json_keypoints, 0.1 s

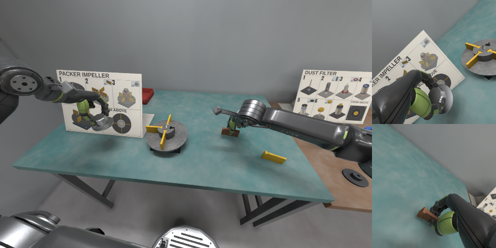R 547 -104 50, -1 0 -100, 100 -5 -1, 1, tips 16 39 124, 25 55 125, 7 55 125, -10 42 56, -22 41 51. L 391 421 174, -1 0 -100, -100 3 1, 39, tips 16 -19 124, 25 -72 125, 6 -74 126, -10 -43 56, -22 -42 51. Base. Head 12 43. Camera 104 20 479, 71 15 -68, 21 -98 0
{"right": {"points": [547.5, -103.7, 169.6, 536.2, -103.3, 49.7, 557.6, -104.5, 49.6], "thumb": [15.7, 39.0, 123.7], "index": [25.2, 55.4, 124.8], "middle": [7.2, 55.4, 125.4], "ring": [-10.4, 42.1, 56.1], "little": [-21.9, 41.1, 51.1]}, "left": {"points": [391.6, 421.2, 293.6, 361.6, 421.9, 173.8, 420.4, 420.4, 173.5], "thumb": [15.7, -19.5, 124.4], "index": [24.9, -72.2, 125.3], "middle": [6.4, -74.3, 125.7], "ring": [-9.9, -43.1, 56.1], "little": [-21.9, -41.6, 50.5]}, "base": [0.0, 0.0, 0.000], "head": [0.212, 0.749]}

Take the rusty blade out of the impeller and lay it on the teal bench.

{"right": {"points": [546.7, -103.6, 170.3, 536.4, -103.1, 50.3, 556.3, -104.2, 50.3], "thumb": [21.2, 76.3, 101.3], "index": [19.3, 36.2, 115.1], "middle": [4.4, 34.3, 111.9], "ring": [-10.6, 42.3, 56.0], "little": [-21.2, 40.4, 51.7]}, "left": {"points": [391.1, 420.6, 295.7, 368.6, 421.3, 175.8, 412.6, 420.2, 175.6], "thumb": [18.8, -62.5, 107.6], "index": [21.5, -50.2, 118.5], "middle": [5.7, -52.0, 117.5], "ring": [-10.1, -42.5, 55.7], "little": [-21.6, -41.6, 50.4]}, "base": [-0.2, 0.0, 0.000]}
